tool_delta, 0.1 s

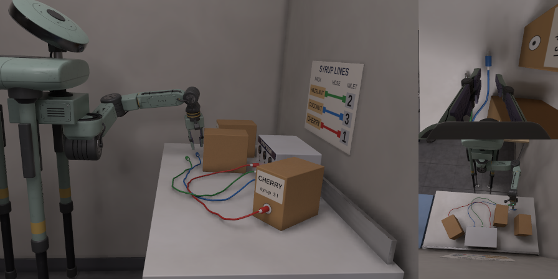R -41 424 1553, 12 96 25, 97 -17 18, 30. Base. Camera 500, 1 25 97, 100 -5 0

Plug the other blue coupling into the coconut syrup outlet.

R500501507499500499500 B500500500
